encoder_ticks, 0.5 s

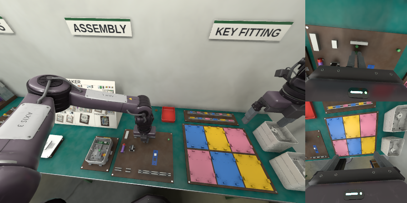R joints -11 132 16 114 -72 38 130, 413 -357 305, 0 0 -100, 0 -100 0, 110. L joints 90 24 -115 98 -65 -4 -15, 436 80 19, 0 0 -100, 1 -100 0, 8. Torso joints 739. Base. Camera 136 7 646, 70 8 -71, 11 -99 0
1927,3550,2234,3344,1227,2478,3531,110,3068,2319,744,3167,1306,2002,1872,8,739,0,0,2048

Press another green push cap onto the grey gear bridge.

1928,3551,2235,3344,1225,2480,3531,110,3150,2472,744,3339,1266,2012,1880,0,737,0,0,2048
